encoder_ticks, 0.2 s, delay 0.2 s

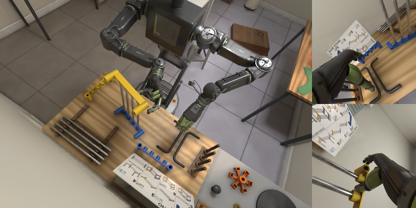R joints 84 -2 -92 95 -9 -74 3, 554 164 403, 97 -24 2, 24 97 4, 83, tips 15 -2 125, 24 96 126, 6 96 125, -9 39 62, -21 38 57. L joints 59 93 -70 126 59 -43 37, 421 361 222, 12 0 -99, -98 17 -12, 96, tips 15 12 123, 21 -106 124, 4 -106 125, -13 -107 122, -28 -104 102. Torso joints 453. Base. Camera 833 334 1037, -43 -17 -89, -55 83 11
3008,2022,1004,3126,1951,1203,2083,83,15,-2,125,24,96,126,6,96,125,-9,39,62,-21,38,57,2724,3103,1252,3484,2718,1560,2469,96,15,12,123,21,-106,124,4,-106,125,-13,-107,122,-28,-104,102,453,0,0,2048

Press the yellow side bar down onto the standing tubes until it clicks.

3004,2016,1001,3117,1946,1205,2085,83,15,-3,124,23,96,125,6,95,125,-9,39,65,-21,39,58,2724,3103,1252,3484,2718,1560,2469,96,15,12,123,21,-106,124,4,-106,125,-13,-107,122,-28,-104,102,453,0,0,2048
